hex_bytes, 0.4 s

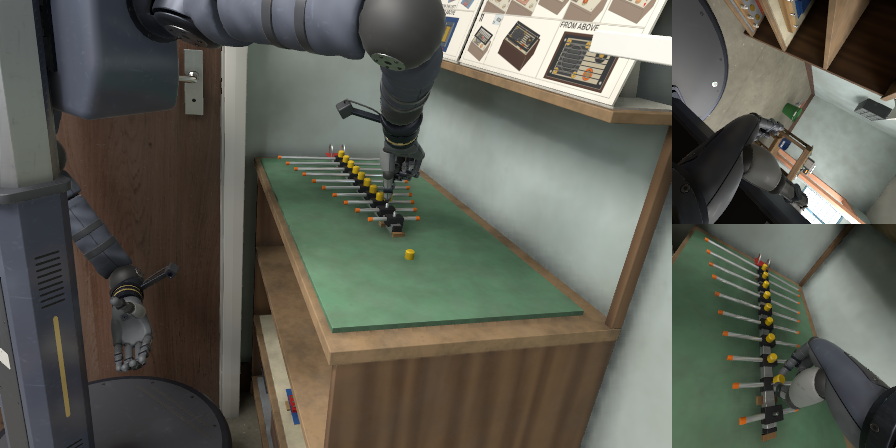R 136 346 1015, 0 100 0, 27 0 96, 3, tips 15 36 124, 15 61 125, 7 45 63, -10 42 56, -22 41 51. L -332 596 841, 7 -48 -87, -47 -79 40, 96, tips 15 12 123, 21 -106 124, 4 -106 125, -13 -107 122, -28 -104 102. Base. Camera 1217, 3 38 92, 100 -9 0

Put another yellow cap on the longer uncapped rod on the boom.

7FA7E484C7937CC800FFF800800800800800800800800800800800800800800800800800800800800800000800800800800800800800800800800800800800800800800800800
